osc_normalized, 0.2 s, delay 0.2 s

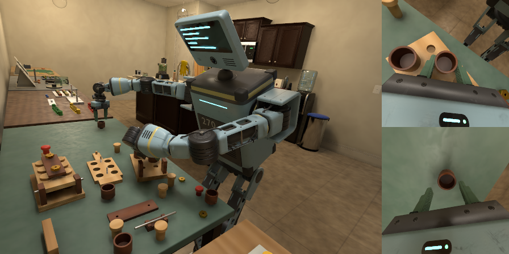R 405 -758 74, 0 0 -100, -93 -38 0, 64. L 353 -162 43, -64 -29 -71, -41 91 0, 46. Base. Camera 831 620 512, -64 -71 -31, -76 64 10

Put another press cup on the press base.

[-0.002, -0.014, -0.025, 0.000, 0.000, 0.000, -0.17, -0.001, 0.000, 0.031, 0.000, 0.000, 0.000, -0.01, 0.000, 0.000, 0.000]
